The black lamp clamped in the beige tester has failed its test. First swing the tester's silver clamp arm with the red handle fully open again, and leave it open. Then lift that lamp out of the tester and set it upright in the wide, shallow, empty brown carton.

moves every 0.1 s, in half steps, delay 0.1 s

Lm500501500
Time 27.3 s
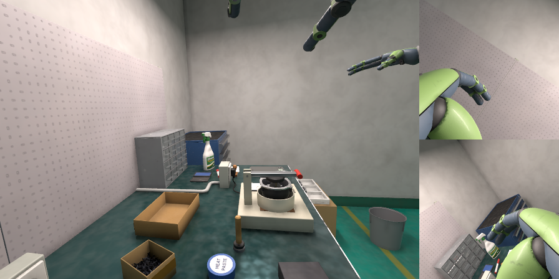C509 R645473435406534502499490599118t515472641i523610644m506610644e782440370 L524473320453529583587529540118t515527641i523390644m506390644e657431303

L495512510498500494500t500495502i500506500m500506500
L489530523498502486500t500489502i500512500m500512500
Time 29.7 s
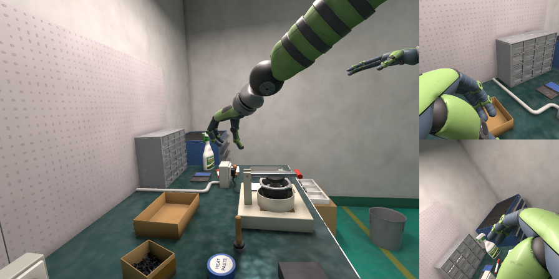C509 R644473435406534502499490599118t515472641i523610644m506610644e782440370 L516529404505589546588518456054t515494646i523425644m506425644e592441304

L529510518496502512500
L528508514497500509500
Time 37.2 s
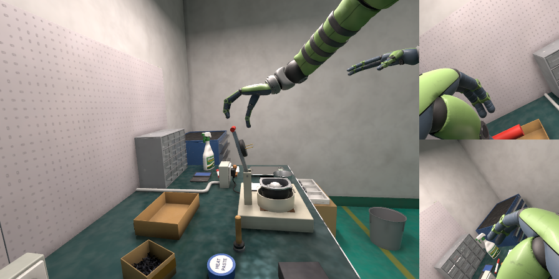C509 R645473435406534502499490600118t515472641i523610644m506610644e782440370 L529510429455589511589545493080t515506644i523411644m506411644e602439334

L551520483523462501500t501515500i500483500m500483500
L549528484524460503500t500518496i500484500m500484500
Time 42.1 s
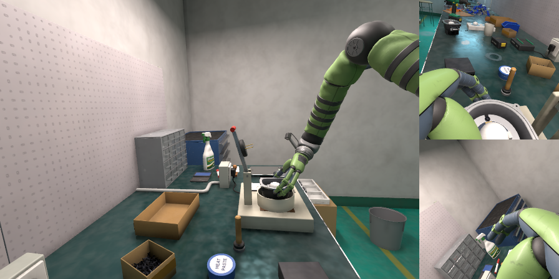C509 R645473435406534502499490600118t515472641i523610644m506610644e782440369 L558576424437577513520500598110t515527641i523401644m506402644e605464381

Lt500460508i498528498m500514498
Lt500463507m500514499
Lt500462507i498531497m500518498
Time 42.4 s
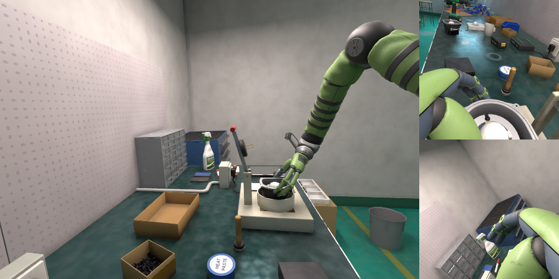C509 R645473435406534502499490600118t515472641i523610644m506610644e782440369 L558576424437577513520499598105t515522643i523402644m506403644e605464381

hold
L501486497
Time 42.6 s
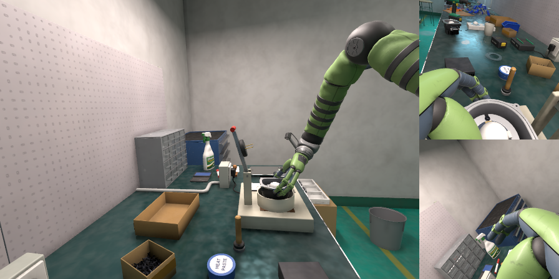C509 R645473435406534502499490600118t515472641i523610644m506610644e783440369 L558576424437577513520499598104t515522643i523402644m506403644e605464381

L501462497
L499436498
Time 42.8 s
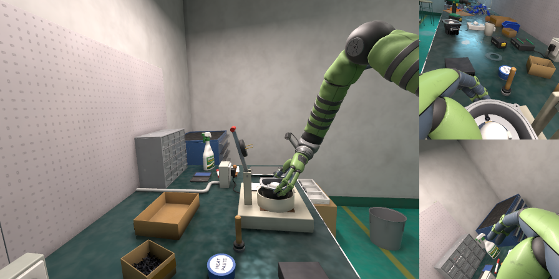C509 R645473435406534502499490600118t515472641i523610644m506610644e783440369 L558575424437577513520500598104t513522642i523402644m506403644e605463380

L499416498
L496410489500502500500t504463507m500517498
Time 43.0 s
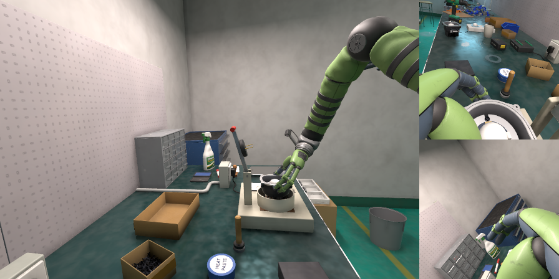C509 R645473435406534502499490600118t515472641i523610644m506610644e783440369 L558569424437577513520500598104t513522642i523403644m506403644e605460376

L486412471500508500500
L469432443500516500500
